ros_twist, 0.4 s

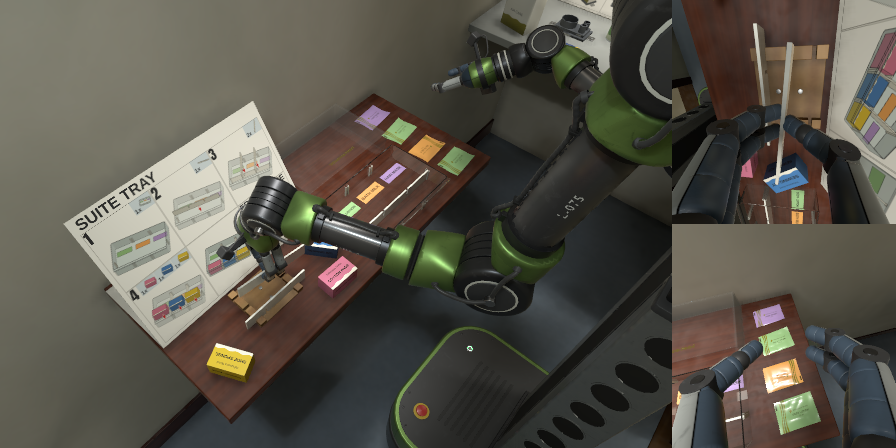R 502 -240 201, 75 -13 -64, -17 -99 0, 44, tips 0 -31 145, 12 30 147, -12 30 147. L 495 355 83, -11 1 -99, 99 -12 -11, 0, tips 0 6 144, 12 -8 146, -12 -8 146. Base. Camera 56 664 895, 40 -47 -79, -74 -67 2

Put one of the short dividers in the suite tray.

right_twist: {linear: {x: 0.000, y: 0.000, z: 0.000}, angular: {x: 0.00, y: 0.00, z: 0.00}}
right_gripper: {position: 0.043}
right_thumb: {thumb_x: 0.000, thumb_y: 0.000, thumb_z: 0.000}
right_index: {index_x: 0.000, index_y: 0.000, index_z: 0.000}
right_middle: {middle_x: 0.000, middle_y: 0.000, middle_z: 0.000}
left_twist: {linear: {x: -0.013, y: -0.263, z: 0.042}, angular: {x: -0.03, y: 0.03, z: -1.22}}
left_gripper: {position: 0.001}
left_thumb: {thumb_x: 0.000, thumb_y: 0.000, thumb_z: 0.000}
left_index: {index_x: 0.000, index_y: 0.000, index_z: 0.000}
left_middle: {middle_x: 0.000, middle_y: 0.000, middle_z: 0.000}
cmd_vel: {linear: {x: 0.000, y: 0.000}, angular: {z: 0.000}}
